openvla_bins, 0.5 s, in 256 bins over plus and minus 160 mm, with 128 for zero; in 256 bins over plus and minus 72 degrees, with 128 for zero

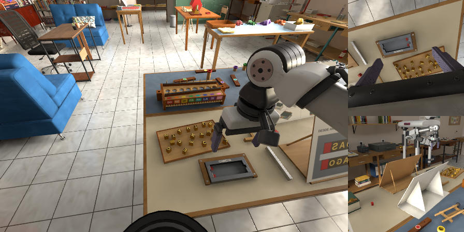R 169 77 401, 0 73 69, -99 10 -10, 110. Base. Head -8 43. Camera 602, 0 -73 -69

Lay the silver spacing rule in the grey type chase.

198 149 165 128 128 128 199 128 128 128 128 128
